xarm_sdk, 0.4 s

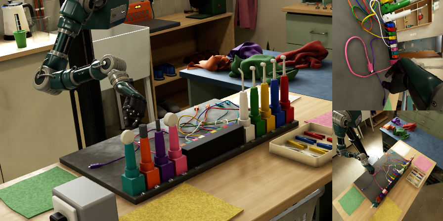R 396 -473 94, 1 -59 -81, 100 -2 3, 4, tips 15 33 125, 16 60 125, 7 44 74, -10 40 66, -22 39 59. Base. Camera 1215 -1863 710, -42 84 -34, 91 41 -8
arm.set_servo_cartesian([395.5, -473.1, 93.7, 177.9, 36.1, 87.8])
arm.set_gripper_position(32)
arm.move_thumb(15.1, 33.2, 124.7)
arm.move_index(15.6, 60.1, 125.0)
arm.move_middle(6.5, 43.6, 74.0)
arm.move_ring(-9.9, 40.2, 65.7)
arm.move_little(-21.6, 39.4, 59.3)
base.move(0.0, 0.0, 0.0)

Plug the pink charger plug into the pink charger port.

arm.set_servo_cartesian([400.1, -437.7, 88.7, 179.0, 35.4, 71.9])
arm.set_gripper_position(34)
arm.move_thumb(14.9, 32.4, 124.5)
arm.move_index(15.1, 60.5, 125.1)
arm.move_middle(6.5, 43.5, 74.0)
arm.move_ring(-9.9, 40.2, 65.8)
arm.move_little(-21.4, 39.4, 58.6)
base.move(0.0, 0.1, 0.0)
